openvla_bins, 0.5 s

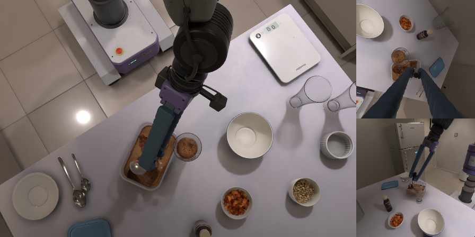R -69 97 785, -27 55 79, -49 63 -60, 20. Camera 985, 0 -18 -98

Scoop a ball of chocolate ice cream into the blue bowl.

137 110 152 87 96 110 0
